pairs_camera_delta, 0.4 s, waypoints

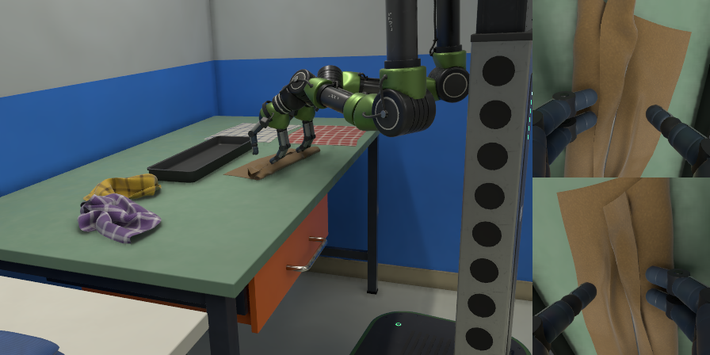R 84 -107 1611, -20 87 46, 76 43 -49, 45, tips 0 -32 145, 12 31 147, -12 30 147. L -2 -68 1484, -22 89 41, -86 -38 35, 45, tips 0 32 146, 12 -30 147, -12 -30 146. Base. Camera 1204, -5 -96 -28

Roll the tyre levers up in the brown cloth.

R: position x=+0 y=+1 z=+0 grip=+1 index index_x=+0 index_y=+0 index_z=+0 middle middle_x=+0 middle_y=+0 middle_z=+0 | L: position x=+0 y=+0 z=+0 grip=+1 index index_x=+0 index_y=+0 index_z=+0 middle middle_x=+0 middle_y=+0 middle_z=+0 | base forward=+0 left=+0 turn_left=+0.0
